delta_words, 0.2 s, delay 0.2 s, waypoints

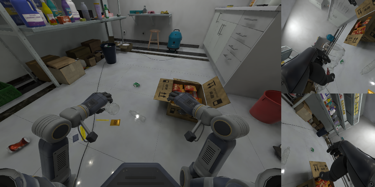R 179 378 325, -1 82 57, -58 -47 67, 66, tips 15 6 124, 21 87 125, 4 88 125, -13 88 122, -28 89 109. L -179 377 324, -1 82 58, -58 47 -67, 37, tips 15 -21 124, 21 -71 125, 4 -75 126, -12 -74 121, -28 -90 109. Base. Head 0 42. Camera 892, 0 67 74, 100 0 0

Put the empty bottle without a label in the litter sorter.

R right 0 tipaway 0 close 1t500500500i500500500m500499500l500500500 L left 1 near 1 tipaway 0 close 15t500493500i500505500m500504499r499500501l501500500 B571596514 E499499
